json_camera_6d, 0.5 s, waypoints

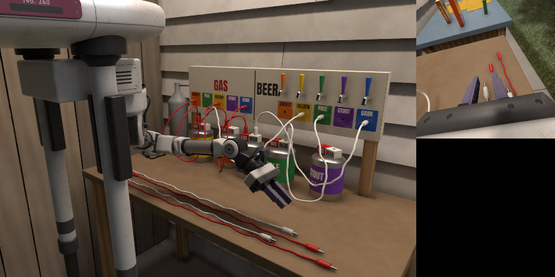R 223 184 927, 61 69 -39, -67 20 -71, 28. Base. Camera 539, -1 -96 -27
{"arm": {"position": [0.223, 0.184, 0.927], "rotation": [0.413, -0.698, -0.585, -0.672, 0.200, -0.713], "gripper": 0.028}, "base": [0.000, 0.000, 0.000]}

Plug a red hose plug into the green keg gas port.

{"arm": {"position": [0.265, 0.275, 0.893], "rotation": [0.412, -0.691, -0.594, -0.676, 0.205, -0.708], "gripper": 0.028}, "base": [0.000, 0.000, 0.000]}
